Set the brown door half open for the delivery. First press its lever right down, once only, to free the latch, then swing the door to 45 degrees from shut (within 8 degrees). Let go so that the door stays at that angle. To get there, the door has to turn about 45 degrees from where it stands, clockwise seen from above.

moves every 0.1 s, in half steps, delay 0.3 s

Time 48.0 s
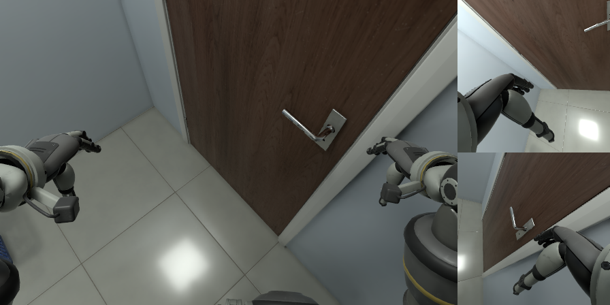C562 R571624303500600500506500600081t513490603i518589604m503590605r489590602l476588586e584639231 L448609294500600500494500400081t513510603i518411604m503411605r489410602l476412586e436604204

hold
L509502504503502499500t500497501i500503501m500504500r500504500l500503501
L524508511505504498500t500493501i500507501m500507500r500507500l500505503
L549516523511510498500t500490501i500510501m500510500r500510500l500507504
L574524535519516496500t500489500i500510500m500511500r500510500l500506503
L591530542522518493500t500489500i500510500m500511500r500511500l500507503
L597530544522518493500t500489500i500510500m500511500r500511500l500507502
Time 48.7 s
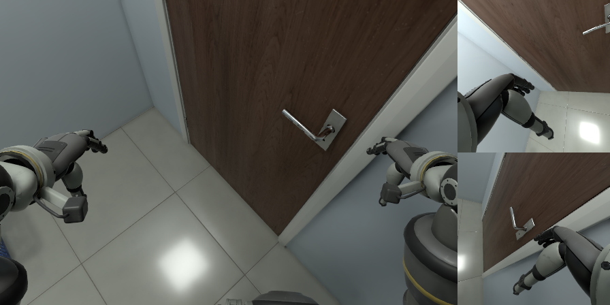C562 R571624303500600500506500600081t513490603i518589604m503590605r489590602l476588586e584639231 L451610295501600503492503400077t513505605i518417606m503416605r489415602l476416588e436604204

L595530543524520494500t500498500i500502500m500504500r500506500l500507502
L595532543524520494500t500487499i500506500m500503500r500505500l500508501
L594532545524520494500t500499500i500501500r500501500l500502500
L594532545524518494500t500497500i500504500m500505500r500504500l500503500
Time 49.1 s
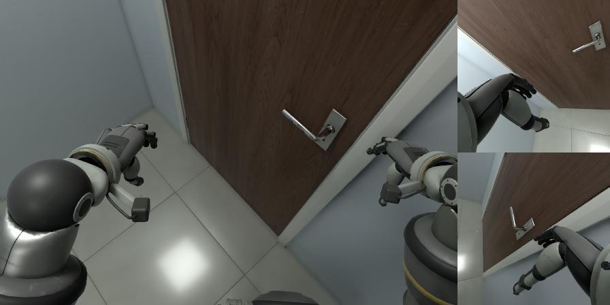C562 R571624303500600500506500600081t513490603i518589604m503590605r489590602l476588586e584639231 L468615304505599515481516403053t513493605i518428606m503428605r490427602l477424591e439609207

L592534544524518494500t501491499i500505500l500502500
L592536544522520493500t502475494i500513498m500507498r500502500
L591534546522520493500t499500500i500501500m500501500
L591534548524520494500t499509501i500497500e560546534
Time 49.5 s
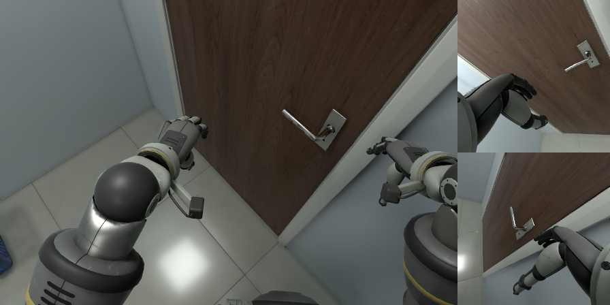C562 R571624303500600500506500600081t513490603i518589604m503590605r489590602l476588586e584639231 L488622314512594531468533411044t513488605i518432606m503431605r490432602l477430592e445617214

L591536546524518494500e558542533
L591538546522518493500e550530537
L589540547522520493500e544520543
L587540551524520494500e537512549
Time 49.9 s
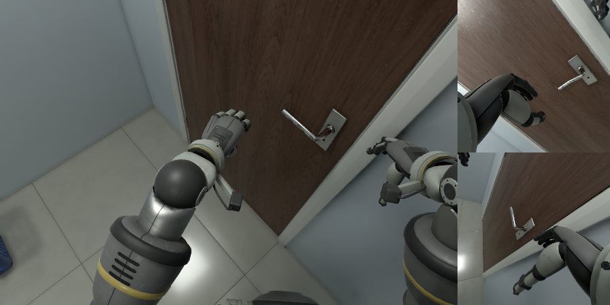C562 R571624303500600500506500600081t513490603i518589604m503590605r489590602l476588586e584639231 L511630325522586545457550425035t513483604i518436605m503435605r490434602l477432592e456627221

L582542549522518493500
L573540545520516493500
L553534535515512495500
L530526527510508497500
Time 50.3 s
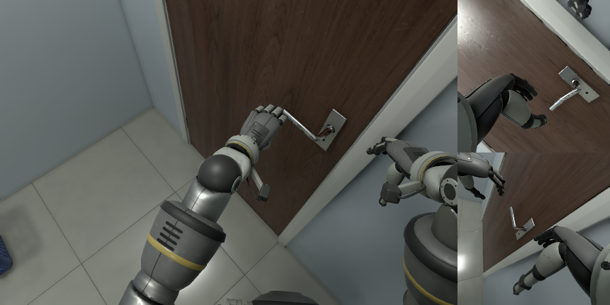C562 R571624303500600500506500600081t513490603i518589604m503590605r489590602l476588586e584639231 L530638336533577555450563441040t512487604i518434605m503435605r490434602l477432592e466632231

L514516514507506498500
hold
L500502500
hold
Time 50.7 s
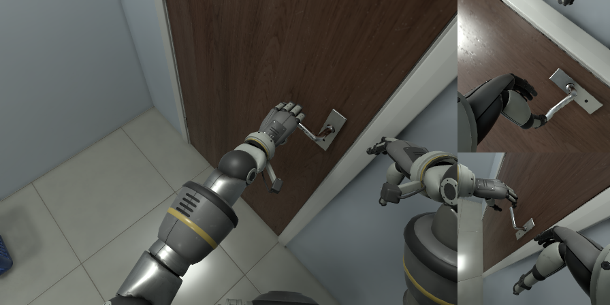C562 R571624303500600500506500600081t513490603i518589604m503590605r489590602l476588586e584639231 L541645344540570559447570452040t512487604i518434605m503435605r490434602l477432592e467628242

Lt500499500l500499500
L502504505t500498500i500501500m500501500r500502500l500502500
L508512512t501493500i500504500m500502500r500504500l500504500
L515522521t500499500i500502500r500502500l500500499
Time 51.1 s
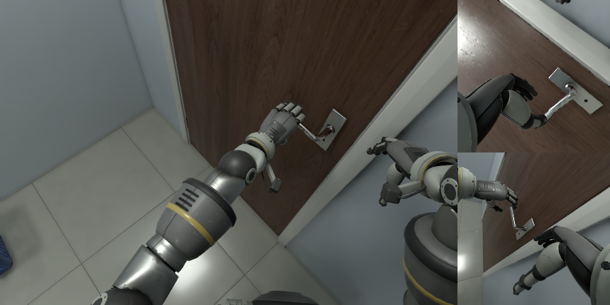C562 R571624303500600500506500600081t513490603i518589604m503590605r489590602l476588586e584639231 L541645344541569559447571453040t512487604i518434605m503435605r490434602l477432592e465626245

L521532528t500497500i500502500r500503500l500502500
L522536532t501486497i500507499m500505499r500506500l500504500
L522538532t500499500i500502500m500502500r500502500l500502500
L518532526t500500501i500503500m500504500r500503500l500504500
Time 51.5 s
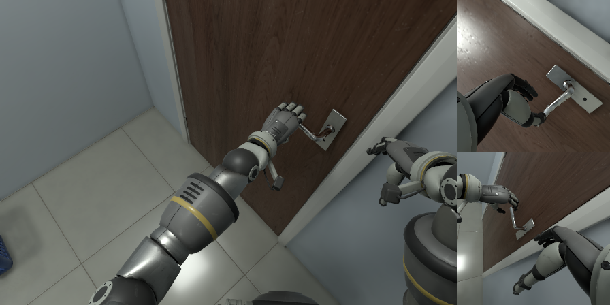C562 R571624303500600500506500600081t513490603i518589604m503590605r489590602l476588586e584639231 L543649347541569559447571453034t513483604i518437605m503436605r490437602l477434592e466625248

L514524520t499501501i500503500m500504500r500505500l500505500
L510514513i500504500m500505500
L504506506t500496500i500504500m500505500r500505500l500505500
Lt500496500i500504500m500504500r500505500l500505500
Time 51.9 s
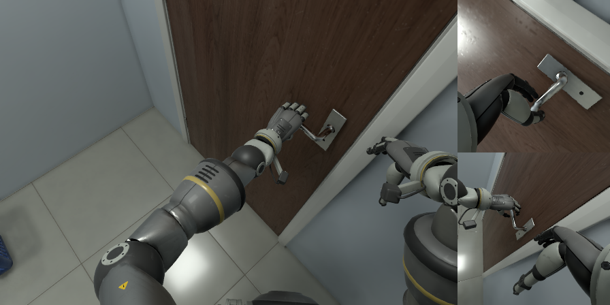C562 R571624303500600500506500600081t513490603i518589604m503590605r489590602l476588586e584639231 L547655353541569559447571453026t513479604i518440605m503439605r490440602l477437592e468619259

Li500504500m500505500r500505500l500505500
Lt500496500i500504500m500505500r500505500l500505500
Lt500496500i500504500m500505500r500501500l500505500
Lt500496500i500504500m500505500l500505500
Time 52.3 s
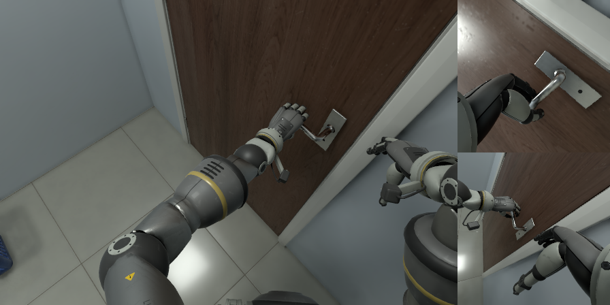C562 R571624303500600500506500600081t513490603i518589604m503590605r489590602l476588586e584639231 L548657354541569559447571453016t513475604i518446605m504446605r490448602l477444592e470617262

Lt500496500i500504500m500505500l500505500
L500504500495500496500i500505500m500500499l500505500
L500508500490500492500t500501500i500505500m500499499l500505500
L500512500484500487500i500505500
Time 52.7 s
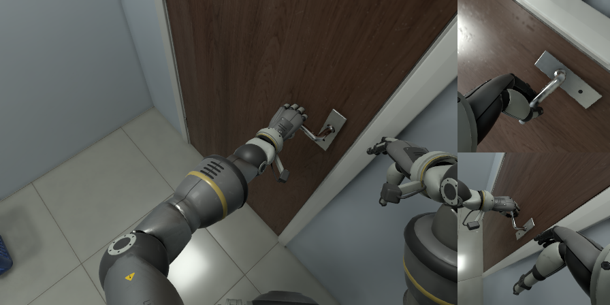C562 R571624303500600500506500600081t513490603i518589604m503590605r489590602l476588586e584639231 L548657354541569559447571453007t513471605i518451605m503451606r489449603l477451592e470617262

L500518500478500481500t501488496i500505498m500504499r500503499l500501500
L500522500473500477500t503472487i499513493m500508497r500505498l501502499
L501524498471500476500t506462476i498520488m501512495r501506498l501503499
L501520496472500474500t505464476i498519489r501507497
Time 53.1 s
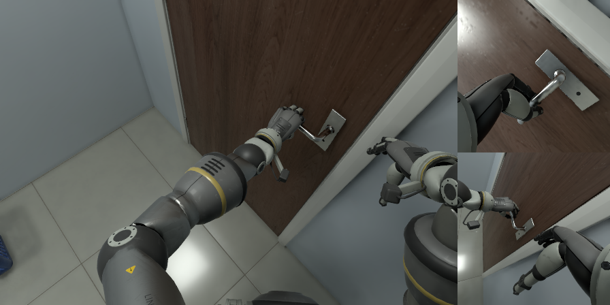C562 R571624303500600500506500600081t513490603i518589604m503590605r489590602l476588586e584639231 L549659354546571553452570447006t513471605i518455606m503451605r489449603l476455592e470615264

L501518496472500474500t505465477i498517490r501507497l502504498
L501516496472500474500m499507496l502505498
L502514494472500474500i498516491l503505498
L503516493471500476500
